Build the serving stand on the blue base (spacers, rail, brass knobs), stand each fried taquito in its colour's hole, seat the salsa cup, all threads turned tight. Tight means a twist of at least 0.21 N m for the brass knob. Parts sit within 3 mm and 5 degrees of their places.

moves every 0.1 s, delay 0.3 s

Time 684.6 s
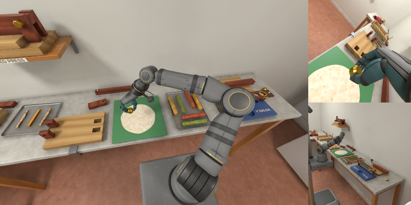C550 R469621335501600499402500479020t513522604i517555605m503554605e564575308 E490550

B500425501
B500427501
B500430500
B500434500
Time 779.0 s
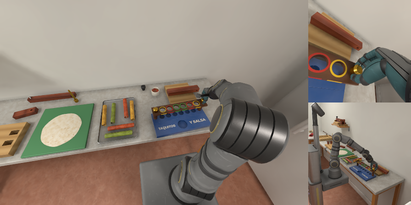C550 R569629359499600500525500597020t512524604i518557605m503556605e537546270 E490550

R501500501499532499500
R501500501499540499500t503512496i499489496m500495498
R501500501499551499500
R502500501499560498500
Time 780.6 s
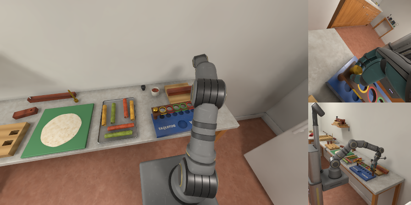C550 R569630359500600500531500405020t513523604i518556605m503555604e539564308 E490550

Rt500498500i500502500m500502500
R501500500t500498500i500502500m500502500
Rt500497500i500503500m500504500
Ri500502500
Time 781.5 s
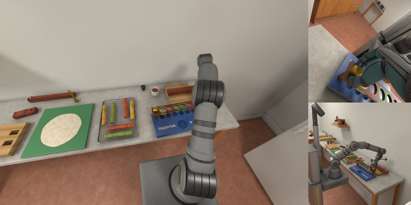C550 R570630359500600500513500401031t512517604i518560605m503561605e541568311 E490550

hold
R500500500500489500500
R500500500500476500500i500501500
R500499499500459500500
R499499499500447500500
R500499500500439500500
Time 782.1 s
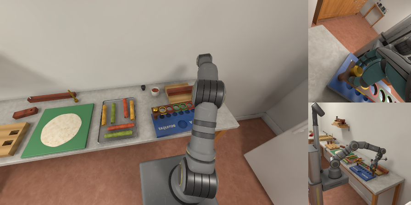C550 R570630359500600500520500402032t512517604i518561605m503562605e541567311 E490550

R500500500500436500500
R500500500500436500500
R500500500500436500500
R500499500500437500500
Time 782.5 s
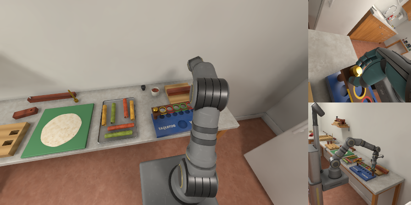C550 R570630359500600500576500435033t512517604i518562605m503562605e536559302 E490550

R500500500500437500500
R500500500501437500500
R500500500501438501500
R500500500500447501500
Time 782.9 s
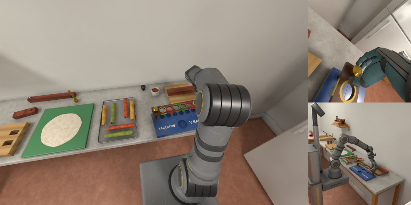C550 R570630359500600500600500509033t512517604i518562605m503562605e535550286 E490550

R500500500500458500500
R500500501500465500500
R500500501500468500500
R501499501500468500500
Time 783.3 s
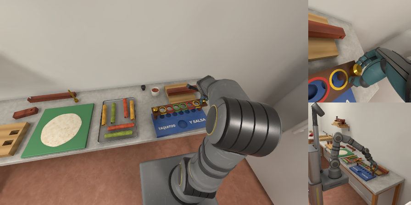C550 R569630359499600499569501573033t512517604i518562605m503562605e536546272 E490550

R501499501500468500500
R501499501501468500500
R500500501501467501500
R500500501501458501500
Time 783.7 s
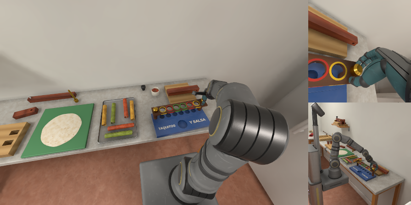C550 R569630358500600499535501594033t512517604i518562605m503562605e537546270 E490550

R499499502500447500500
R500499502501439500500
R500499502501436500500
R500500501501435501500e528520541
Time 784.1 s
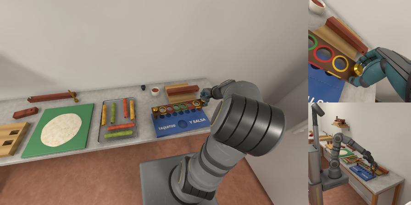C550 R570630358500600499490501599033t512517604i518562605m503562605e539546273 E490550

R500500500500435501500
R500500499500436501500
R500500499500436500500
R499500500500437500500
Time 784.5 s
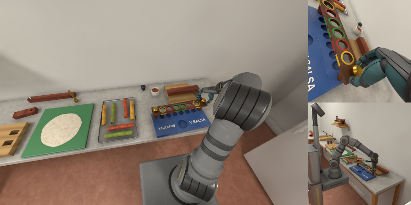C550 R569630359500600500422500563033t512517604i518562605m503562605e546551287 E490550

R499500500500437500500
R500500500499437500500
R500500500499438500500
R500500500499446500500
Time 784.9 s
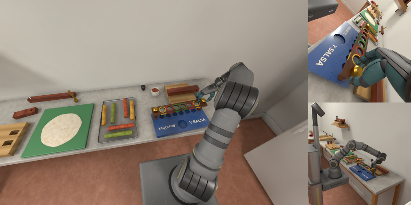C550 R569630359500600500401500488033t512517604i518562605m503562605e554561300 E490550

R499499500500458500500
R499499500500475500500
hold
hold
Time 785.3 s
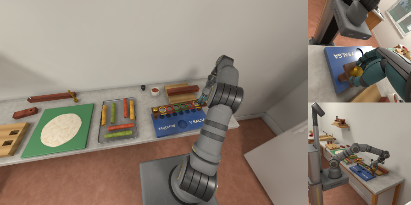C550 R569630358500600500434500425033t512517604i518562605m503562605e554570309 E490550

R500500501500500500500t500502500i500499500m500499500
Rt500505500i500496500m500496500
hold
Rt500504500i500496500m500496500
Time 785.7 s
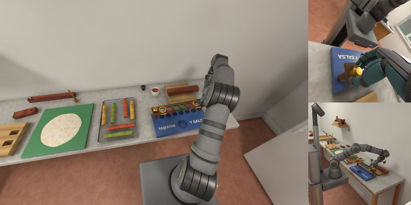C550 R569630358500600500447500415033t512517604i518562605m503562605e553571311 E490550

Rt500499500i500496500m500496500
Ri500496500m500496500
Ri500496501m500496501
Ri500501500m500496500
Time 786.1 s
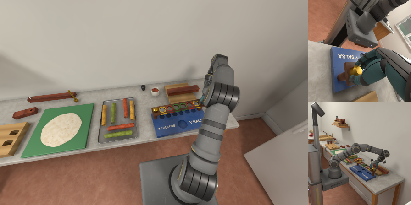C550 R569630359500600500447500415025t513520605i518558605m503557605e553571311 E490550

Rt500503500i500499500m501500500
R501500500t501508499i499496499m500499499
R501500500500501500500
R501500500500510500500i500496499m500498499
R500500500500522500500t501508498i500495498
R500500499500539500500t501509498i500494498m500497499
R500500499500552500500t502511497i500494498e504483483
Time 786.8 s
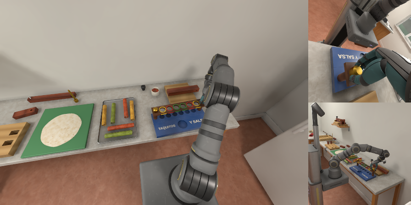C550 R569630359500600500446500416022t513521605i517555606m503554605e553571311 E490550

R500499499500560500500t502510498
R500499500500563500500t503511497i499494498m501496498
R500499500500564500500t504513497i499493498
R500499500500565500500i499492498
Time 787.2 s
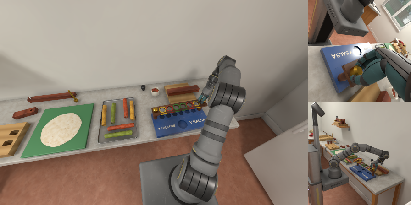C550 R569630358500600500417500444021t511521604i518555605m503554605e555568307 E490550

R500499499500565500500
R500499499500565500500
R499500499500564500500
R499500499500564500500
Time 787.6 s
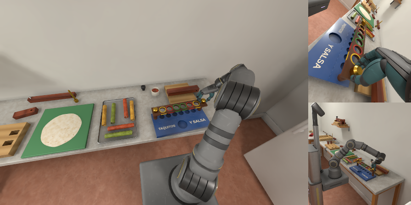C550 R569630359500600499402500519020t511522604i518555605m504554605e552558297 E490550

R499500499500563500500
R500500499500562499500
R500500499500553499500
R500500499500542499500
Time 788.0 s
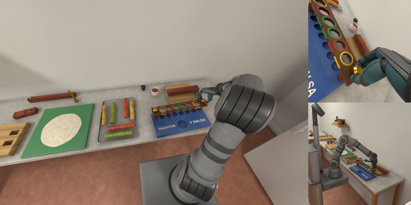C550 R569630359500600499445500584020t512522604i518555605m504555605e544549282 E490550

R499500499500534499500
R499500499500531499500i500489497m500494498
R499500500500530500500
R499500500500531500500
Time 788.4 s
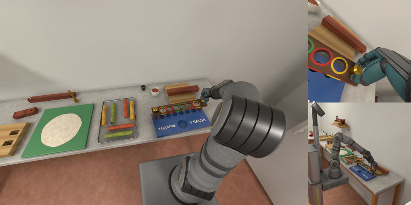C550 R569630359499600499510501599020t512523604i518556605m504555605e538546271 E490550

R499500500500531499500
R500500500500532499500
R500500500500539499500
R500500500499550499500
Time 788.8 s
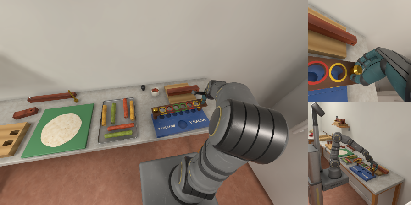C550 R569630359499600500547501588020t512524604i519557605m504555605e536546269 E490550

R500500501499559499500
R500500501499563499500
R500500500500564499500
R500500500500564499500
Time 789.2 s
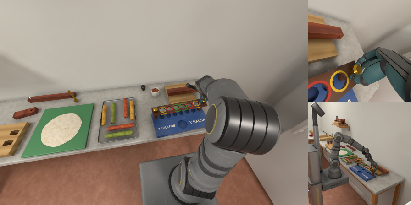C550 R569630359499600500582501557020t513523604i519556605m504555605e536546274 E490550

R500500500499564499500m500497499
R500500500499564499500
R501500500499564500500
R501500500500563500500
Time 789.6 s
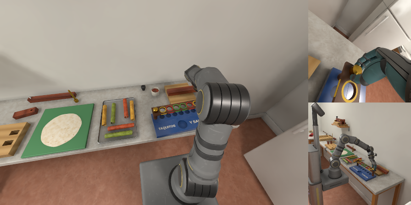C550 R569630359499600501598501481020t513522604i519555605m504554605e535551289 E490550

R501500500500556500500
R500500499500545500500i499491497
R500499499499530500500t501506499i499496499m500499500
Rt501500500i500501500m500501500
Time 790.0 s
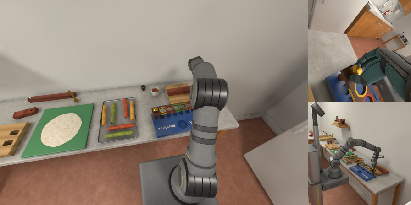C550 R569630359500600500555500416020t513522604i519555605m503554605e537562305 E490550

R501500500500505500500t500499500
Rt500499500i500502500m500502500
Rt500498500i500502500m500503500
Rt500497500i500503500m500504500
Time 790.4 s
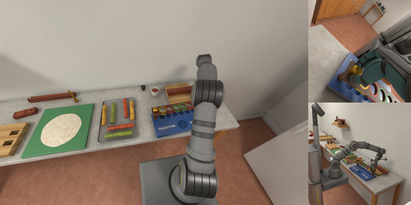C550 R569630359500600500514500401021t512521605i519556605m503554605e540568311 E490550

Rt501496500i500505500m500505500
Rt501497500m500504500
Rt500499500i499502500m500503500
hold
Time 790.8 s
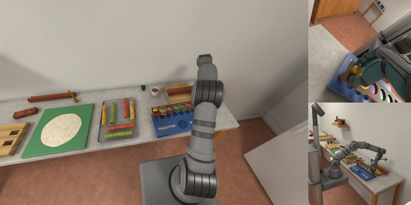C550 R570630359500600500513500401027t512519605i519558605m503557605e541568311 E490550

hold
R500499500500489500500
R500499500500477500500
R500499500500460500500
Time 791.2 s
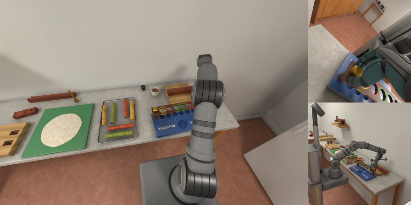C550 R570630359500600500513500401033t513516605i518562605m503562605e541568311 E490550

R500500499500448500500
R500500500500440500500e490471465
R500499500500438500500
R501499500500438500500
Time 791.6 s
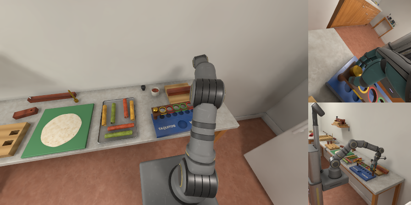C550 R570630359500600500545500410033t513516605i518562605m503562605e538564308 E490550

R500499500500438500500
R500500500500438500500
R500500500500438500500
R500500500500438500500
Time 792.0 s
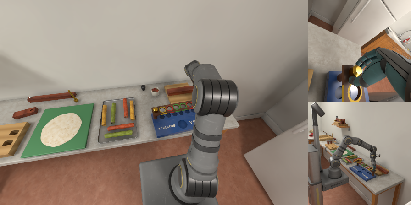C550 R570630359500600500594500467033t513516605i518562605m503562605e535554295 E490550

R499500500500439500500
R500500500500448500500
R500500501501457501500
R500500501500464501500
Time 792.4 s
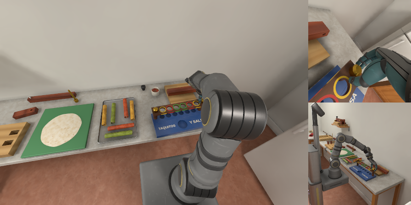C550 R569630359500600500590500543033t513516605i518562605m503562605e535547278 E490550

R500500501500466501500
R501500501500468500500
R501500501501469500500
R501500501501469500500
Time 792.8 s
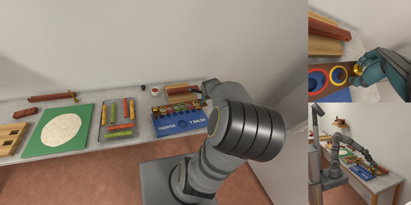C550 R569630359499600499555501583033t513516605i518562605m503562605e536546270 E490550

R500500501500466500500
R499499502500458500500
R499499502500449500500
R500499502501442500500
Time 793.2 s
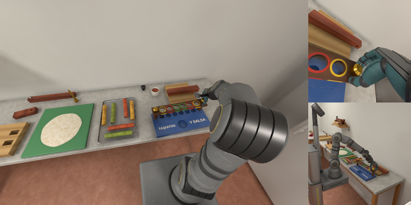C550 R570630358500600500520500598033t513516605i518562605m503562605e537546270 E490550

R501499501501439501500
R500500501501437501500
R500500500500437501500
R500501500500437500500
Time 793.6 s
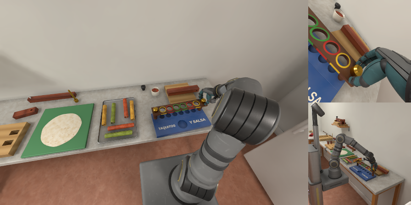C550 R569630359500600499459501591033t513516605i518562605m503562605e541548278 E490550

R500500500500438500500
R499500500500438500500
R500500500500438500500
R500500500499438500500
